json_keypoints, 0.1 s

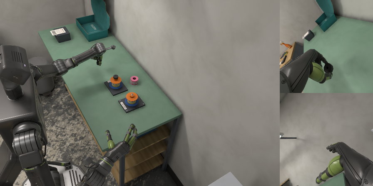R 417 -285 408, 33 94 3, 86 -32 40, 96, tips 15 -12 123, 21 106 124, 4 106 125, -13 107 122, -28 104 102. L 514 560 100, -1 -1 -100, 11 -99 1, 17, tips 16 -23 124, 15 -66 125, 7 -44 67, -10 -40 60, -21 -40 54. Base. Camera 228 -889 1301, 28 63 -72, 94 -35 6
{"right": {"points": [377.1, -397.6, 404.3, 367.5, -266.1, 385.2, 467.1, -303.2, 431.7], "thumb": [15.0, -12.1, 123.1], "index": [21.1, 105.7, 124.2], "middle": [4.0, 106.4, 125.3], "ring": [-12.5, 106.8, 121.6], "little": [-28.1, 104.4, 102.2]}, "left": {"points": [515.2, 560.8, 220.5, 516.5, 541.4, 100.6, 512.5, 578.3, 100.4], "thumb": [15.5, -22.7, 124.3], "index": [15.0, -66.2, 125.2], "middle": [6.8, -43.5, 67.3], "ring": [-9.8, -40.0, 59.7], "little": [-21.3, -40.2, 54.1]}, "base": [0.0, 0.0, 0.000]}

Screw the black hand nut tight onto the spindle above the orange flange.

{"right": {"points": [377.1, -397.6, 404.0, 367.5, -266.0, 385.2, 467.0, -303.2, 431.6], "thumb": [14.9, -12.0, 123.1], "index": [21.1, 105.6, 124.3], "middle": [3.9, 106.3, 125.3], "ring": [-12.6, 106.7, 121.6], "little": [-28.2, 104.3, 102.2]}, "left": {"points": [516.1, 561.1, 232.4, 516.4, 548.6, 112.5, 514.0, 571.0, 112.3], "thumb": [16.5, -39.5, 120.3], "index": [18.2, -49.9, 120.3], "middle": [6.8, -43.5, 64.7], "ring": [-9.9, -40.6, 58.0], "little": [-21.1, -40.6, 53.1]}, "base": [0.2, -0.2, 0.000]}
